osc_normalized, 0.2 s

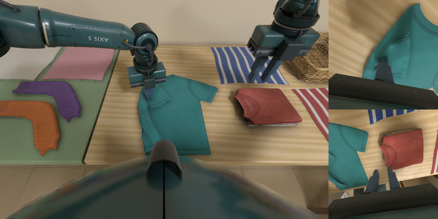R 421 -248 160, -1 0 -100, 0 -100 0, 23. L 483 54 18, -1 1 -100, 27 -96 -1, 0. Base. Head 0 52. Camera 104 0 424, 62 0 -79, 0 -100 0

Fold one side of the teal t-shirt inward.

[0.000, 0.000, 0.000, 0.000, 0.000, 0.000, 0.58, 0.001, -0.012, -0.001, 0.000, 0.000, -0.007, 1.00, 0.000, 0.000, 0.000, 0.000, 0.000]
